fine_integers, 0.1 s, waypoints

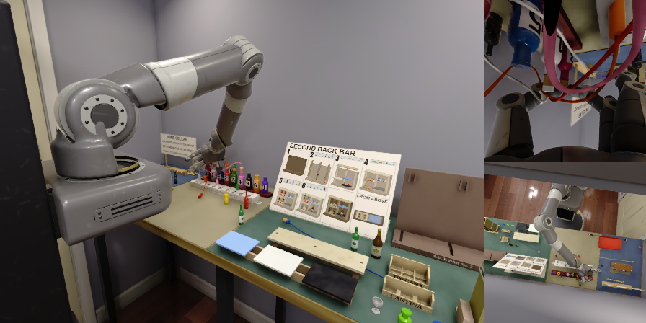R 688 433 963, 34 75 -57, -91 40 -2, 7, tips 0 -18 159, 30 95 177, 0 12 162, -30 95 176. Base. Camera -106 -501 1275, 73 64 -25, 66 -75 1
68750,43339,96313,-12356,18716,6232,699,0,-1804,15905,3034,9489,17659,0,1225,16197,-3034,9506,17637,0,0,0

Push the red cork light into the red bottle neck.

68778,43252,95792,-12347,18789,6235,890,0,-2307,15902,3034,12257,15914,0,1926,15992,-3034,11779,16204,-1,1,-6
